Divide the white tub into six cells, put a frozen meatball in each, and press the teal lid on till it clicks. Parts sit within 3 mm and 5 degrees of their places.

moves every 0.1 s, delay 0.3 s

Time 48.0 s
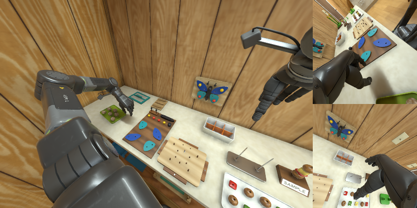C538 R577548310500600500573500568096t515488623i521606624m504606625r487607622l472604602e605516230 L445625385504600503414502552024t515481624i515426625m506456574r490460566l479461560e413543333 E547538

L454503502
L467503501499500502500
L483501499499500502500
hold
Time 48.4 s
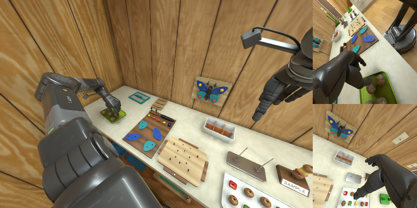C538 R577548310500600500573500568096t515488623i521606624m504606625r487607622l472604602e605516230 L423627387502600501414501550024t515481624i515426625m506456574r490460566l479461560e413548334 E547538

hold
hold
L501500499
L503510500500497500500
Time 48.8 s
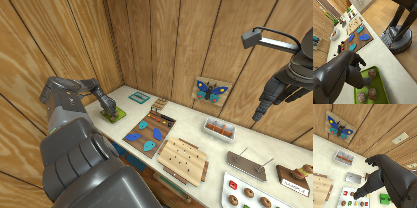C538 R577548310500600500573500568096t515488623i521606624m504606625r487607622l472604602e605516229 L418627387500600500414500550024t515481624i515426625m506456574r490460566l479461560e413550334 E547538

L506521501500495500500t500497500i500502500
L506527500500496500500t500495500i500504500
L503525500i500504500
L501515499t500496500i500504500
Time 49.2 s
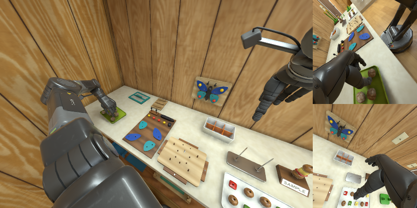C538 R577548310500600500573500568096t515488623i521606624m504606625r487607622l472604602e605516230 L419631388500600500412500547024t515480624i515426625m506456574r490460566l479461560e413553335 E547538

L501505499t500497500i500504500
Lt500497500i500504500
Lt500501500i500501500
Lt500496499i500505499m500500499r500500499l500500499
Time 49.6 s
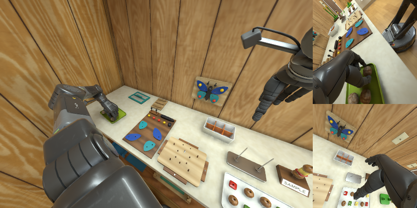C538 R577548310500600500573500568096t515488623i521606624m504606625r487607622l472604602e605516229 L420638388500600500411500546017t515475624i515430625m506456574r490460566l479461560e414558335 E547538

L501492498t501491498i501509498m500500497r500500497l501500497
L501479499t501489497i501510497
L505465498500499500500m500500497r500500497
L514455497500498500500t500489498i501511498m500500497r500500497l501500497
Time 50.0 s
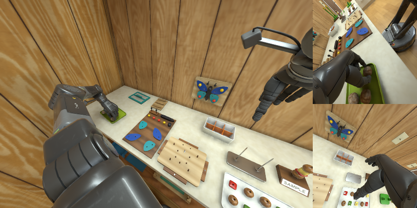C538 R577548310500600500573500568096t515488623i521606624m504606625r487607622l472604602e605516229 L420638388500600500411500546016t515475624i515432625m506456573r490460565l479461559e414557335 E547538

L528462494500497500500m500500497e494465489
L544478492500496500500i501511498m500500497r500500497e493477489
L555493490500495500500t501489498m500500497r500500497l500500498e494488492
L558499491500495500500
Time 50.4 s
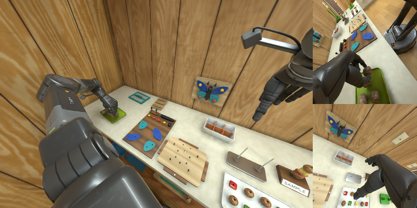C538 R577548310500600500573500568096t515488623i521606624m504606625r487607622l472604602e606516229 L425623387500600500410500544014t515474624i515433626m506456569r491460562l479461555e412544332 E547538

L558500491500494500500m500500497r500499497l500500498
L559499491501494499500
L559498490501494499500
L559499490500495499500m500499498r499499499l500499499
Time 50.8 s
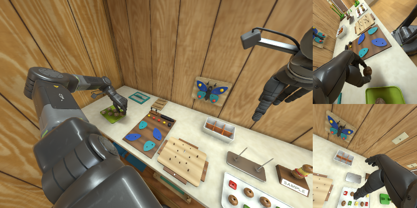C538 R577548310500600500573500568096t515488623i521606624m504606625r487607622l472604602e605516230 L447622384499600500407499538014t515474624i515433626m506456566r491460559l479461553e411540330 E547538

L559499490500495499500
L558499491500494499500
L558499491500494500500r500499499l500499499
L559499490500494500500
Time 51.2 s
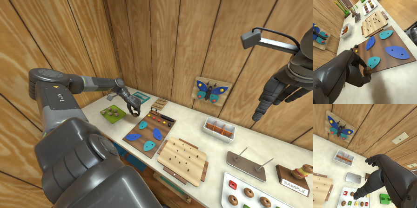C538 R577548310500600500573500568096t515488623i521606624m504606625r487607622l472604602e605516230 L471622380500600500405500531015t515474624i515433626m506455563r490459557l479460552e411543332 E547538

L559500490500494500500
L559499490500494499500
L558499491501494499500
L558498491501494500500
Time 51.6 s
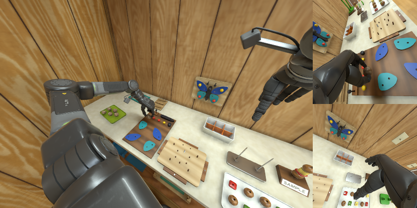C538 R577548310500600500573500568096t515488623i521606624m504606625r487607622l472604602e605516230 L494622377499600500403499523015t515474624i515433626m506455563r490458556l478459551e415557336 E547538

L559499490501494500500
L559499490500494500500
L558499490500495500500
L558499490500495500500
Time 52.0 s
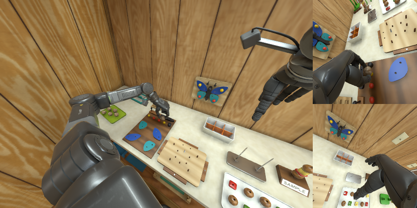C538 R577548310500600500573500568096t515488623i521606624m504606625r487607622l472604602e605516230 L517622373500600500401500515015t515474624i515433626m506455563r490458556l478459551e427576342 E547538

L558499490501494500500
L558499490501494499500
L557499490501494499500
L557499490500495499500
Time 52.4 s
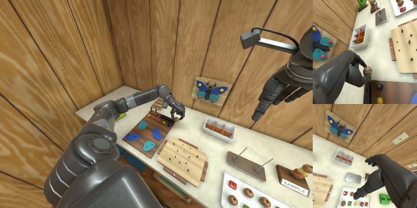C538 R577548310500600500573500568096t515488623i521606624m504606625r487607622l472604602e605516230 L541623370499600499400499508015t515474624i515433626m506455563r490458556l478459551e447586346 E547538

L557499490500495500500
L557499490501495500500
L558499489501494500500
L557498490501494499500
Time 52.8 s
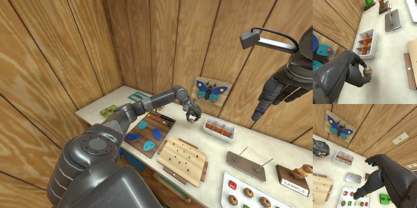C538 R577548310500600500573500568096t515488623i521606624m504606625r487607622l472604602e604516230 L564623366500600499400500500015t515474624i515433626m506455563r490458556l478459551e467591347 E547538

L558499490501494499500
L557499490501494499500
L557499490501495500500
L557498490501495500500
